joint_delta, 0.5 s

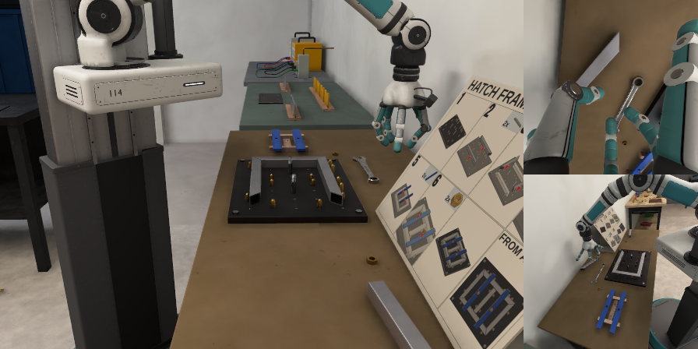R joints -55 56 70 1 54 -140, 442 544 961, -1 0 -100, -97 -25 1, 43, tips 0 -29 147, 113 -36 129, 17 24 146, -17 24 146, -113 -36 129. Torso joints 791. Base. Camera 1029 -380 1255, -72 60 -34, 64 77 -1

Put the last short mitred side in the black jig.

R511600330496564396501t500500499i499500500m500500499r499501500l501500500
